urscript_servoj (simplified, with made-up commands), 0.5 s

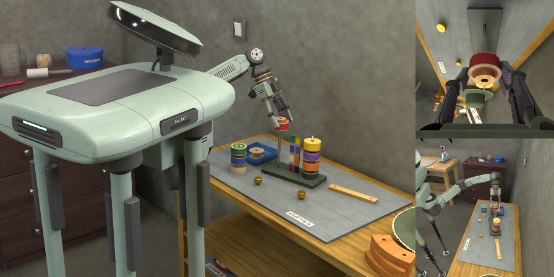R joints -55 97 67 83 59 97 -126, 755 8 209, -2 -50 -87, 100 -3 0, 55. Torso joints 618. Base. Camera -832 -916 866, 73 58 -37, 62 -79 0
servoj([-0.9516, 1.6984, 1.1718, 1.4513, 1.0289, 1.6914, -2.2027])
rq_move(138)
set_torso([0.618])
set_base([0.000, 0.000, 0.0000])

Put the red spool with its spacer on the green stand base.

servoj([-0.9592, 1.6811, 1.1849, 1.4706, 1.0406, 1.6759, -2.1999])
rq_move(143)
